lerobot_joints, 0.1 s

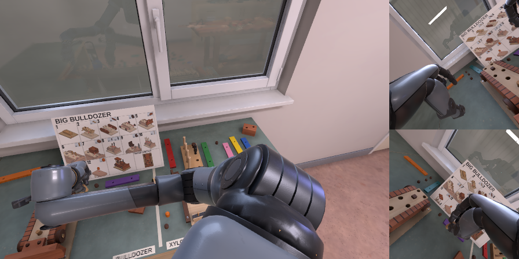R joints 27 23 -41 99 -5 -97 77, 594 -146 174, 3 -6 -100, 83 -55 6, 2, tips 17 37 123, 24 55 124, 6 55 124, -13 42 57. L joints 39 21 -17 69 59 -49 -33, 742 123 177, 24 -23 -94, -68 65 -34, 35, tips 17 -11 123, 27 -81 125, 6 -44 75, -13 -41 67. Torso joints 766. Base. Head -58 42. Camera 95 -71 727, 39 -63 -67, -85 -53 0
{"right_j1.pos": 27.2, "right_j2.pos": 23.1, "right_j3.pos": -41.1, "right_j4.pos": 98.9, "right_j5.pos": -4.5, "right_j6.pos": -96.7, "right_j7.pos": 76.9, "right_grip.pos": 2, "right_thumb_x.pos": 17.0, "right_thumb_y.pos": 37.0, "right_thumb_z.pos": 122.9, "right_index_x.pos": 24.2, "right_index_y.pos": 54.8, "right_index_z.pos": 124.2, "right_middle_x.pos": 5.6, "right_middle_y.pos": 55.3, "right_middle_z.pos": 124.2, "right_ring_x.pos": -13.5, "right_ring_y.pos": 42.1, "right_ring_z.pos": 57.2, "left_j1.pos": 38.8, "left_j2.pos": 21.0, "left_j3.pos": -17.2, "left_j4.pos": 68.7, "left_j5.pos": 58.5, "left_j6.pos": -49.5, "left_j7.pos": -32.7, "left_grip.pos": 36, "left_thumb_x.pos": 17.2, "left_thumb_y.pos": -10.9, "left_thumb_z.pos": 123.2, "left_index_x.pos": 26.6, "left_index_y.pos": -80.6, "left_index_z.pos": 125.0, "left_middle_x.pos": 5.6, "left_middle_y.pos": -43.7, "left_middle_z.pos": 74.5, "left_ring_x.pos": -13.1, "left_ring_y.pos": -40.6, "left_ring_z.pos": 66.9, "t1.pos": 765.6, "forward.pos": 0.0, "left.pos": 0.0, "turn_left.pos": 0.0, "pan.pos": -57.9, "tilt.pos": 41.9}

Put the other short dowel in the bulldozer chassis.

{"right_j1.pos": 33.2, "right_j2.pos": 19.8, "right_j3.pos": -44.7, "right_j4.pos": 92.1, "right_j5.pos": -2.4, "right_j6.pos": -91.7, "right_j7.pos": 75.1, "right_grip.pos": 0, "right_thumb_x.pos": 18.9, "right_thumb_y.pos": 51.4, "right_thumb_z.pos": 117.9, "right_index_x.pos": 23.2, "right_index_y.pos": 47.4, "right_index_z.pos": 121.2, "right_middle_x.pos": 5.6, "right_middle_y.pos": 49.0, "right_middle_z.pos": 121.2, "right_ring_x.pos": -13.4, "right_ring_y.pos": 42.2, "right_ring_z.pos": 57.1, "left_j1.pos": 38.8, "left_j2.pos": 21.1, "left_j3.pos": -17.2, "left_j4.pos": 68.7, "left_j5.pos": 58.6, "left_j6.pos": -49.5, "left_j7.pos": -32.7, "left_grip.pos": 37, "left_thumb_x.pos": 16.8, "left_thumb_y.pos": -10.4, "left_thumb_z.pos": 123.2, "left_index_x.pos": 26.2, "left_index_y.pos": -80.2, "left_index_z.pos": 124.9, "left_middle_x.pos": 5.6, "left_middle_y.pos": -43.3, "left_middle_z.pos": 74.9, "left_ring_x.pos": -13.2, "left_ring_y.pos": -40.6, "left_ring_z.pos": 67.0, "t1.pos": 764.9, "forward.pos": 0.0, "left.pos": 0.0, "turn_left.pos": 0.0, "pan.pos": -57.9, "tilt.pos": 41.9}
